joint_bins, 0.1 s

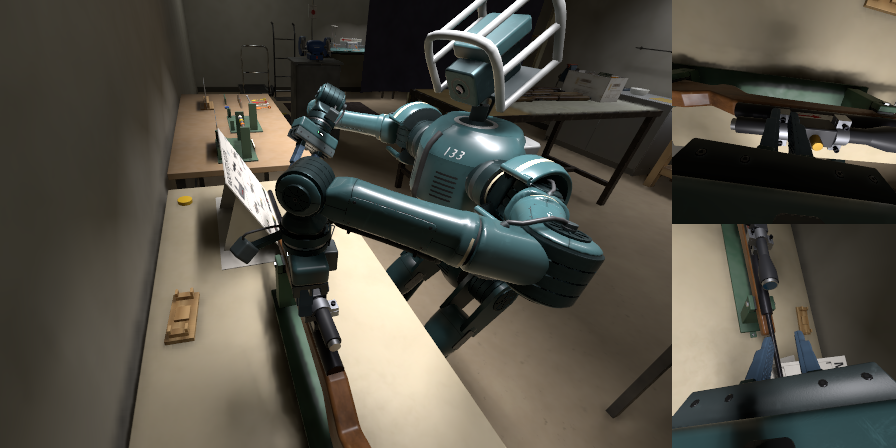R joints 87 46 -62 125 -103 73 -20, 448 -64 297, 51 51 -69, 81 -2 59, 30. L joints 108 45 -96 81 -78 98 30, 523 274 235, 0 0 -100, -12 -99 0, 12. Torso joints 332. Base. Camera 622 625 629, -31 -77 -55, -94 33 7

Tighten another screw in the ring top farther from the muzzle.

128 128 128 128 128 128 128 70 129 128 127 129 128 128 167 50 128 128 128 128
